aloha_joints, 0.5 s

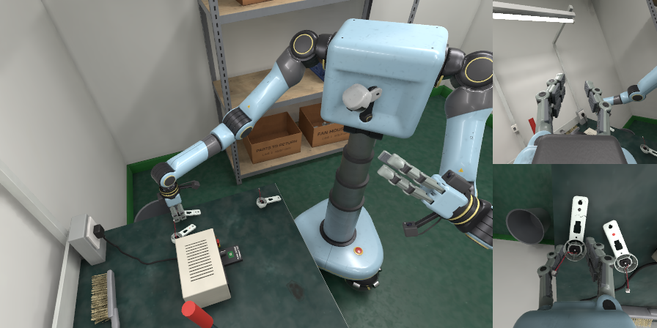R joints 43 29 42 18 -87 16, 539 -544 35, -1 -6 -100, 60 80 -5, 39. L joints 36 9 98 118 -70 -78, 508 88 540, 4 -90 44, -89 -23 -39, 36. Torso joints 460. Camera 967 66 942, -60 -38 -70, -47 88 -8
[0.630, 0.161, 1.713, 2.056, -1.218, -1.357, 0.35, 0.758, 0.505, 0.728, 0.315, -1.512, 0.279, 0.38, 0.460]

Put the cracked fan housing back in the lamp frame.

[0.630, 0.161, 1.713, 2.056, -1.218, -1.357, 0.35, 0.765, 0.503, 0.711, 0.312, -1.500, 0.275, 0.28, 0.460]
